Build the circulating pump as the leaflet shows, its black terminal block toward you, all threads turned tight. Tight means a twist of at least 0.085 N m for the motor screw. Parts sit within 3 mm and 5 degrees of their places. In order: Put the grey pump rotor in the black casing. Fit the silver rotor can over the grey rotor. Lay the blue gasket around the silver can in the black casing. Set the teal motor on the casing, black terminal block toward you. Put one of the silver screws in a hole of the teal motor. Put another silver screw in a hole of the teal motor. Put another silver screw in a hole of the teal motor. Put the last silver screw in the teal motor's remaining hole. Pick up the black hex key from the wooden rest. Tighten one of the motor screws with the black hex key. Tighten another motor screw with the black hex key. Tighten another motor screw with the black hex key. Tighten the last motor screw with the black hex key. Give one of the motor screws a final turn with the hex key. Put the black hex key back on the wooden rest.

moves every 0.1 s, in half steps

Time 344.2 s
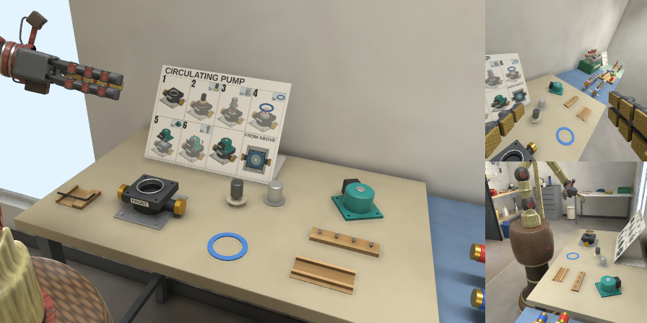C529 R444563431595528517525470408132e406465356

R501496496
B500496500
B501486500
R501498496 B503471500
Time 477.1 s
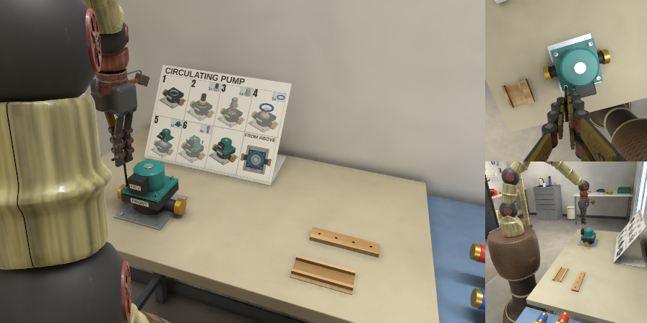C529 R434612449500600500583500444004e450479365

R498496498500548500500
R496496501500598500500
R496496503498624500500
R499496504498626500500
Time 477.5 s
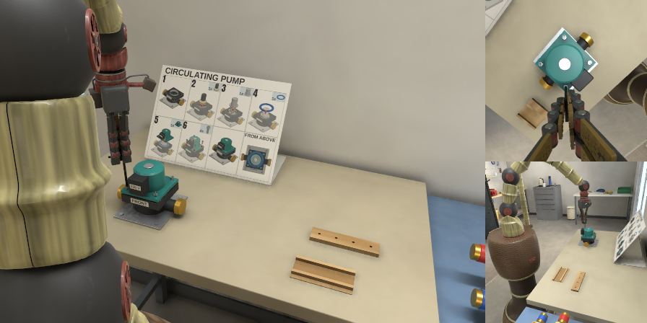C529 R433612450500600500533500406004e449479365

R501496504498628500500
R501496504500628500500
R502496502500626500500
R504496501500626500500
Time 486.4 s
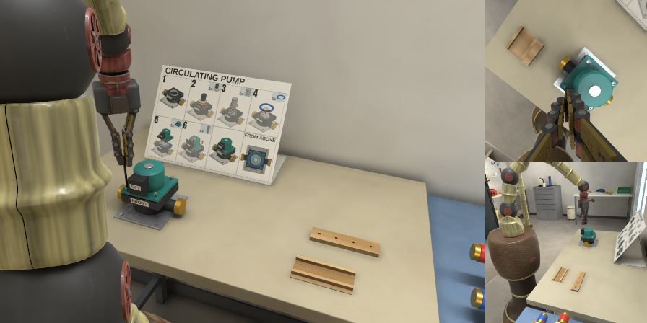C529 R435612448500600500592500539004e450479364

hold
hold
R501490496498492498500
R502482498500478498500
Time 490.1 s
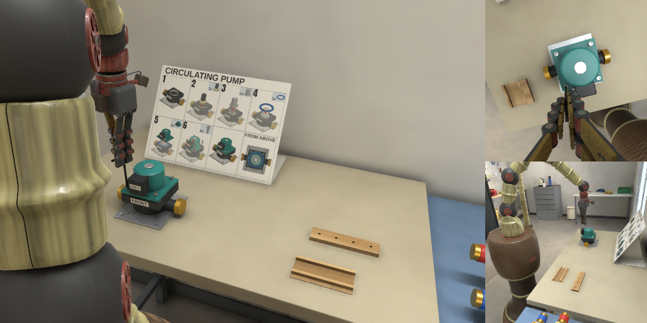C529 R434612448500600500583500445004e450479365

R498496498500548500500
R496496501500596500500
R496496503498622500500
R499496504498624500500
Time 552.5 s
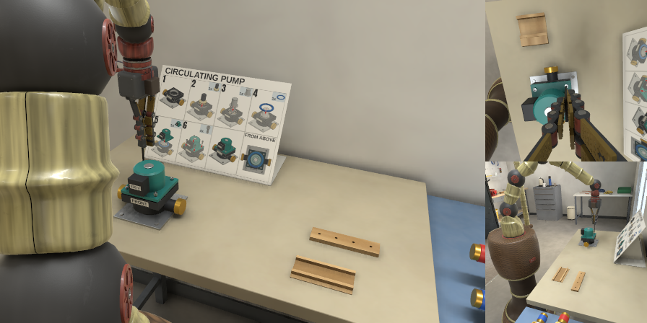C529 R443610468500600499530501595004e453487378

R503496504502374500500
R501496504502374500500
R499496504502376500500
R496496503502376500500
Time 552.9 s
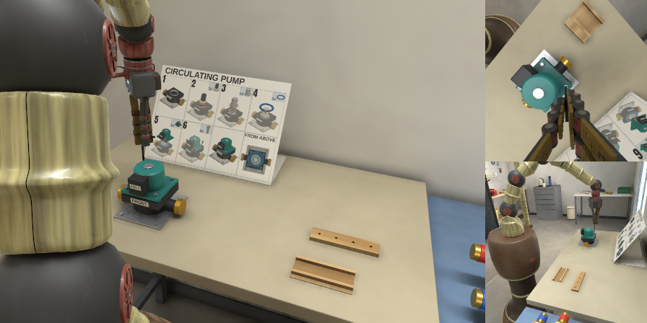C529 R443610470500600500447500585004e453487378

R496496503502374498500
R494494501500374498500
R494496499500374498500
R492496499500374500500
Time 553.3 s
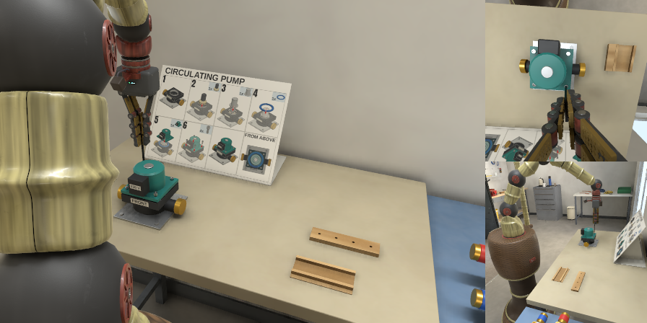C529 R442610470501600500403501524004e452488379

R494496497502374500500
R493494495502376500500
R495496493502376500500
R495496491500374500500
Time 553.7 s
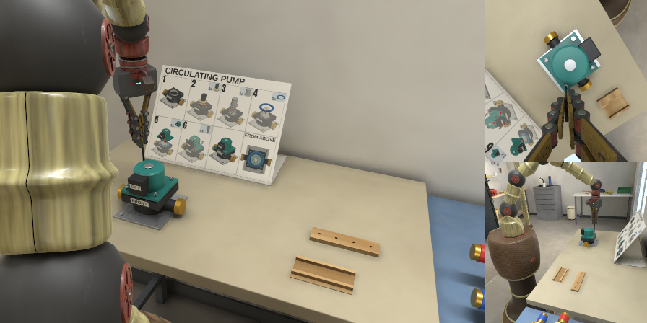C529 R440610470500600500426500433004e452488378

R495496491500374500500
R497496490502374500500
R499498490502374500500
R501496490502374498500
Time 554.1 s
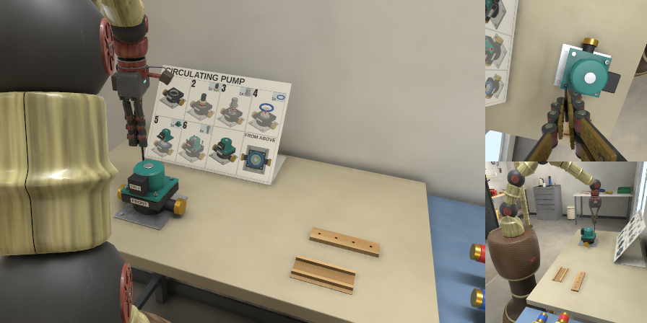C529 R440610469500600500504500400004e451487378

R503496490502376498500
R505496489502376500500
R505500491500382500500
R503500494500422500500
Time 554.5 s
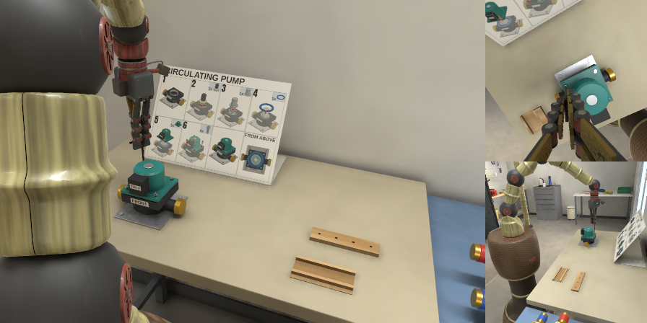C529 R440611467500600500576500435004e452487377

R501502496
R499504496
R501504496
R501502496500498500500
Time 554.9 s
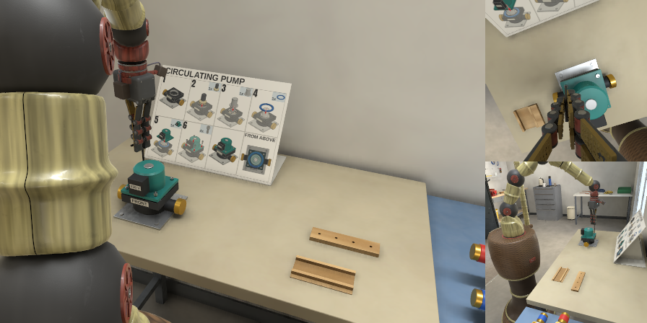C529 R441612467500600500580500440004e452487377

hold
R500496498500500500500
hold
hold
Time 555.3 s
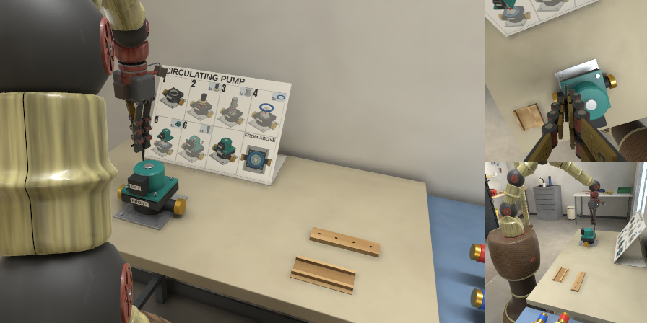C529 R440612467500600500580500440004e452487377

R498496498500544500500
R498496500500590500500
R496496503500614500500
R498496502500614502500
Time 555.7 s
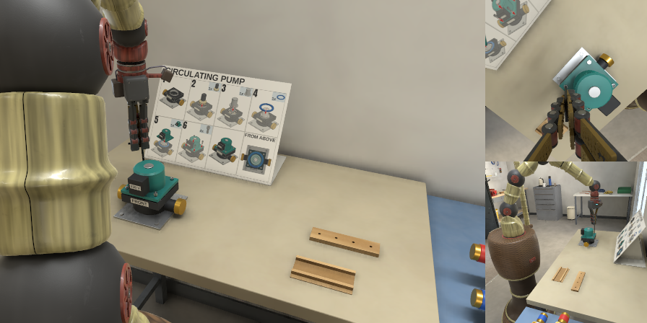C529 R440612468500600500543500410004e451488378

R501496504500616502500
R503496504500616502500
R503496504498616500500
R503498504498616500500
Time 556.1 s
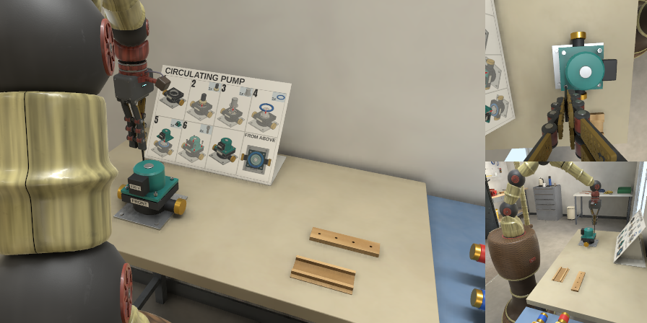C529 R440612470500600500455500411004e451488379

R504498501498616500500
R506498501500616500500
R508496499500616500500
R508496497500616500500
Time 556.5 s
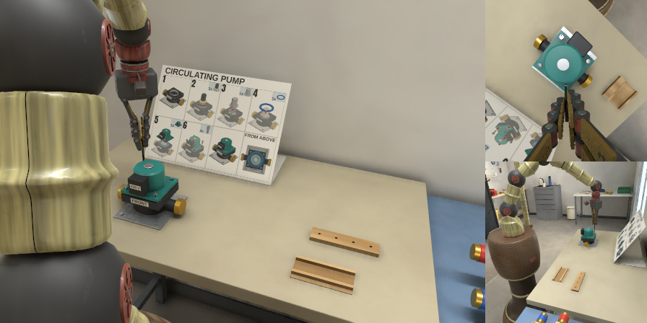C529 R441612471500600500404500471004e452489379

R508496497498616500500
R507496495498616500500
R507496495498616500500
R507496493498616500500
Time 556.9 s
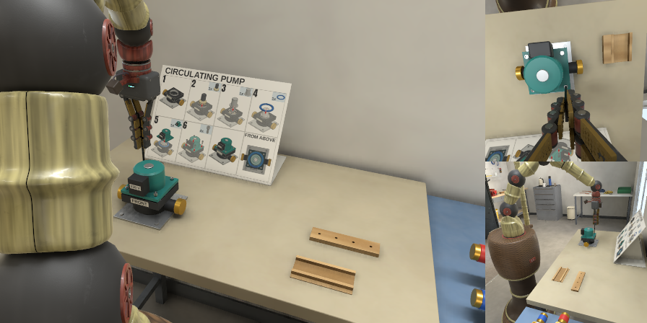C529 R442612471500600500413500549004e452489379

R507496491498616500500
R507496489498616500500
R505496489498616500500
R503496490498608500500
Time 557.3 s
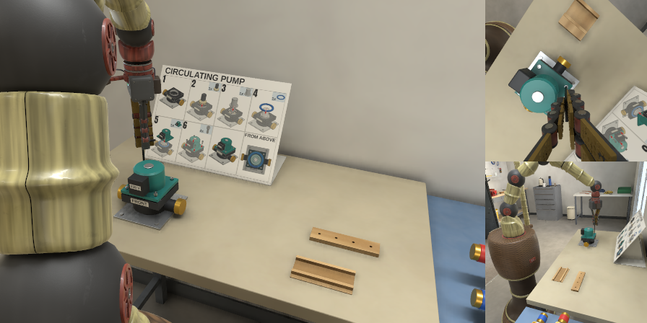C529 R443612469500600500474500597004e453488379

R501496492500572500500
R501496494500532500500
hold
hold
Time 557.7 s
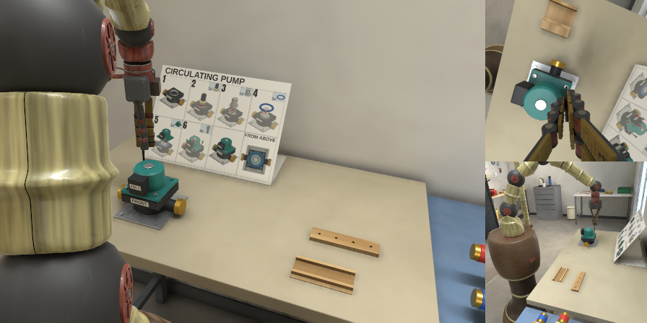C529 R443612469500600500495500600004e453488378

R501496496500522500500
R501496494500538500500
R501496494500532500500
hold
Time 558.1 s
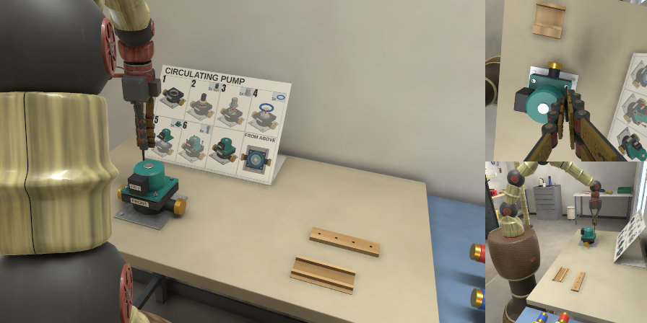C529 R443612469500600500512500599004e453488378

hold
hold
R502496498500490500500
R502496498500478500500
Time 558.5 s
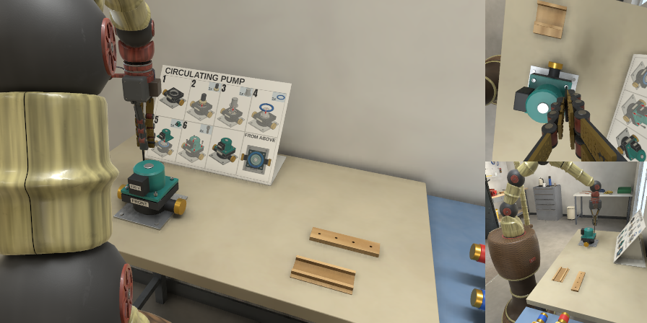C529 R443612469500600500508500600004e453488378

R500492498500482500500
R500486498500488500500
R500474498500478500500
R500462498500456500500
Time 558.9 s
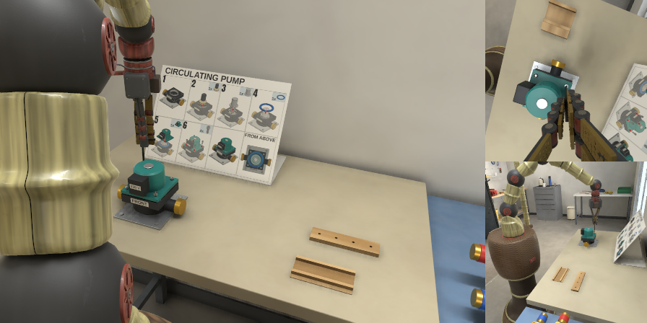C529 R443610469500600499493501600004e453487378

R500450500502422500500
R498442500502396500500
R501442494500380500500
R506448483500378498500
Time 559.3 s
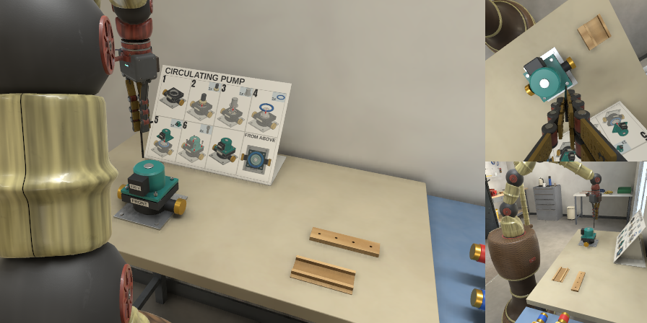C529 R443599469500600500429500570004e453484374

R510458468500376498500
R514466458502376500500
R517478449500376500500
R519486445500378500500
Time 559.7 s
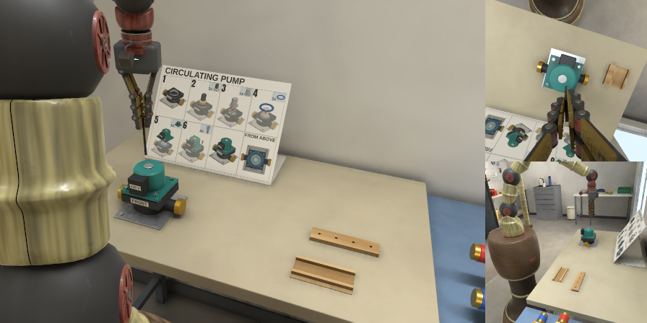C529 R446594460500600500400500492004e455479366

R516494443500378498500
R516498443500376498500
R518506443500376498500
R519514445500376500500
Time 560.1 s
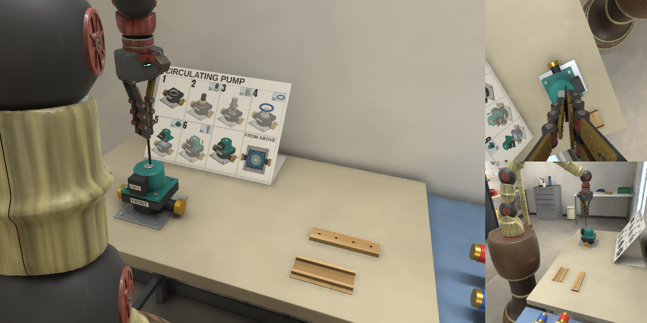C529 R449595450500600500441500419004e456474358

R518526451500376500500
R515538460502376498500
R508548473502378498500
R504550483500382498500
